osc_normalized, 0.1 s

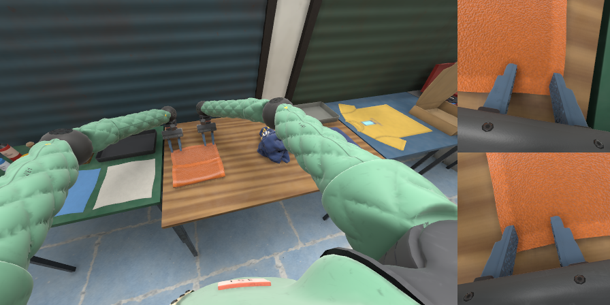R 886 -85 819, -58 0 -82, 0 100 0, 40. L 878 113 819, -57 -1 -82, 0 100 -1, 40. Base. Head -14 46. Camera 146 -20 1506, 67 -17 -72, -25 -97 0

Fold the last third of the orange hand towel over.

[0.000, 0.007, -0.001, 0.000, 0.000, 0.000, 0.41, 0.003, -0.008, 0.002, 0.000, 0.000, 0.000, 0.46, 0.000, 0.000, 0.000, 0.000, 0.000]
